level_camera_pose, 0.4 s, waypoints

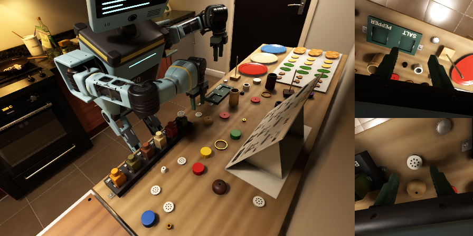R 45 566 778, 0 100 0, 71 0 70, 56. L 183 435 1032, 1 100 0, 55 -1 83, 55. Base. Camera 1479, -7 64 77, 99 10 0
R511641444500600500571500570056 L546609508501600500555499583055 B500500500

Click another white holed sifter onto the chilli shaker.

R512649445501600500571499570056
